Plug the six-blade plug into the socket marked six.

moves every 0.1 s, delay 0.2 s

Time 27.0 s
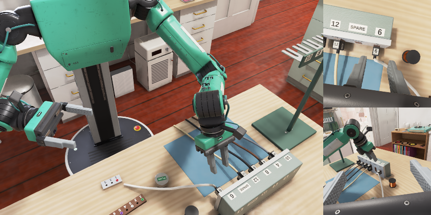C544 R448628363599507484485495401110e327679403 L545670359522591465416500446036e551661458

hold
L501502499
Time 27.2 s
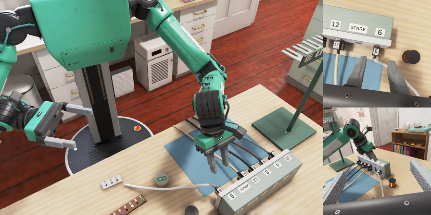C544 R448628363599507484485495401110e327679403 L545670358522591465416500446036e551661458

hold
hold
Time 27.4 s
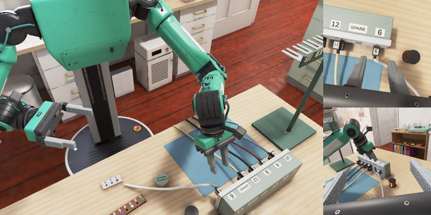C544 R448628363599507484485495401110e327679403 L545670358522591465416500446036e551661458

hold
hold
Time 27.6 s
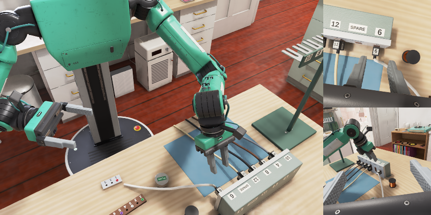C544 R448628363599507484485495401110e327679403 L545670358522591465416500446036e551661458

hold
hold
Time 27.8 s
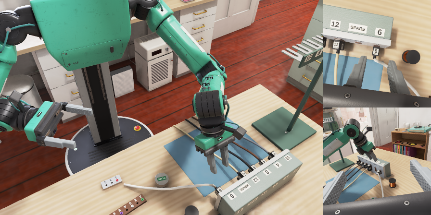C544 R448628363599507484485495401110e327679403 L545670358522591465416500446036e551661458

done
